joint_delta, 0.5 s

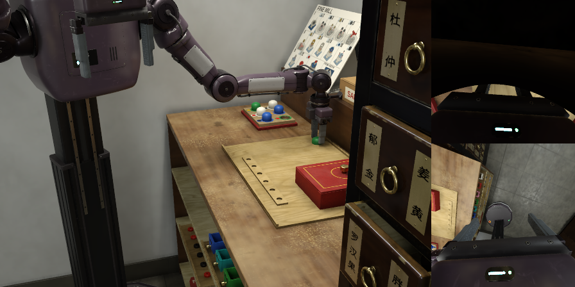R joints 148 9 -137 77 -77 62 140, 523 -125 1341, 0 0 -100, 0 -100 0, 110. L joints 12 33 70 55 -32 -90 25, 270 730 889, 0 0 -100, 91 -40 0, 48. Torso joints 851. Base. Camera 1257 -474 1521, -73 56 -39, 61 79 -4

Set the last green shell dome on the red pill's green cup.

L500501499497501501500488 B500500500
